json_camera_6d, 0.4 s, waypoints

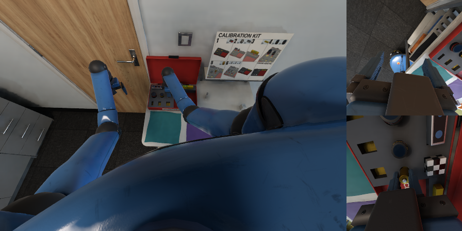R -34 -170 939, 0 40 91, 4 -91 40, 23. L -362 -137 781, 0 41 91, 93 -34 15, 94. Base. Head -22 66. Camera 864, 0 -41 -91
{"right": {"position": [-0.034, -0.170, 0.939], "rotation": [-0.999, -0.032, 0.018, 0.037, -0.914, 0.403], "gripper": 0.023}, "left": {"position": [-0.362, -0.137, 0.781], "rotation": [-0.376, -0.847, 0.377, 0.927, -0.343, 0.153], "gripper": 0.094}, "base": [0.000, 0.000, 0.000], "head": [-0.384, 1.152]}

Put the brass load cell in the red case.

{"right": {"position": [-0.033, -0.167, 0.944], "rotation": [-0.999, -0.034, 0.025, 0.041, -0.912, 0.409], "gripper": 0.015}, "left": {"position": [-0.362, -0.137, 0.781], "rotation": [-0.376, -0.847, 0.377, 0.927, -0.343, 0.153], "gripper": 0.094}, "base": [0.000, 0.000, 0.000], "head": [-0.384, 1.151]}
